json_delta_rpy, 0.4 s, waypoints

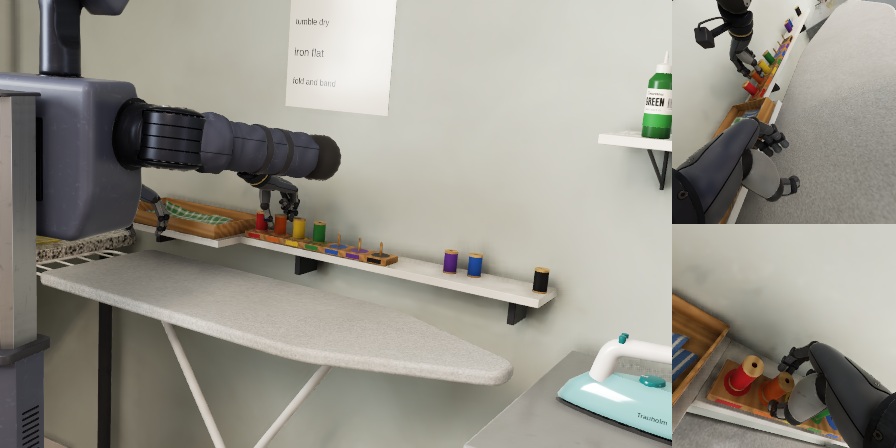R 671 -151 1025, 21 -10 -97, 91 -34 24, 44, tips 15 17 125, 24 76 125, 7 76 126, -10 40 66, -21 39 60. L 508 134 982, 5 -7 -100, -49 87 -9, 45, tips 15 -17 124, 21 -77 125, 4 -76 126, -13 -78 122, -28 -79 109. Base. Camera -1102 -988 1403, 92 35 -19, 37 -93 7

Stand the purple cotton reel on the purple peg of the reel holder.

{"right": {"position": {"x": -2.4, "y": -3.9, "z": 46.4}, "thumb": {"thumb_x": 0.7, "thumb_y": 0.3, "thumb_z": 0.0}, "index": {"index_x": -0.1, "index_y": -0.7, "index_z": 0.0}, "middle": {"middle_x": 0.0, "middle_y": 0.2, "middle_z": 0.0}, "ring": {"ring_x": 0.0, "ring_y": 0.0, "ring_z": 0.1}, "little": {"little_x": 0.7, "little_y": 0.6, "little_z": 0.2}}, "left": {"position": {"x": -0.1, "y": -0.1, "z": 0.1}, "thumb": {"thumb_x": 0.2, "thumb_y": -0.2, "thumb_z": 0.0}, "index": {"index_x": -0.1, "index_y": 0.5, "index_z": 0.0}, "middle": {"middle_x": 0.0, "middle_y": 0.2, "middle_z": 0.0}, "ring": {"ring_x": 0.0, "ring_y": -0.1, "ring_z": 0.0}, "little": {"little_x": 0.0, "little_y": 0.3, "little_z": 0.0}}}
